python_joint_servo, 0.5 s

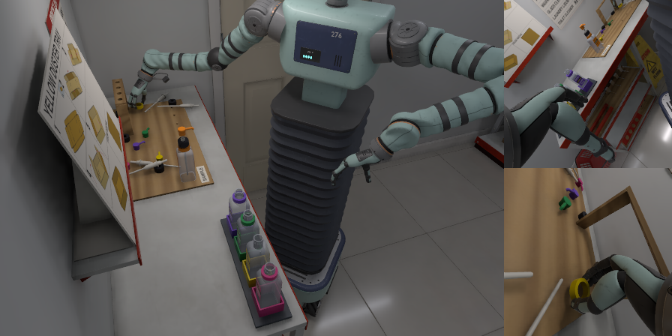R joints -12 40 63 56 82 -75 -59, 135 -766 41, -2 -24 -97, 100 -8 0, 33, tips 13 14 104, 18 59 105, 4 59 105. L joints 65 85 -90 131 79 -30 14, 336 209 183, 0 0 -100, -50 87 0, 81, tips 13 10 103, 18 -89 104, 3 -90 105. Torso joints 401. Base. Camera 1149 305 879, -68 -34 -65, -46 89 1
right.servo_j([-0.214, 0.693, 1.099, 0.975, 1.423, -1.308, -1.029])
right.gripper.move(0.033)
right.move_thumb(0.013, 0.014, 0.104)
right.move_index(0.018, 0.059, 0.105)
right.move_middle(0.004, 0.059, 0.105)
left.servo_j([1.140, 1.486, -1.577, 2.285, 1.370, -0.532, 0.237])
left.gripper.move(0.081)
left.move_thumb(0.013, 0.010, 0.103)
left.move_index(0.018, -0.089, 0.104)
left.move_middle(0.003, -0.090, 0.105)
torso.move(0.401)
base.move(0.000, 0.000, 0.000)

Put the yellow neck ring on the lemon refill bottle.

right.servo_j([-0.341, 0.687, 1.098, 1.316, 1.508, -1.488, -0.701])
right.gripper.move(0.018)
right.move_thumb(0.014, 0.025, 0.103)
right.move_index(0.018, 0.052, 0.104)
right.move_middle(0.004, 0.054, 0.104)
left.servo_j([1.140, 1.486, -1.577, 2.284, 1.371, -0.531, 0.236])
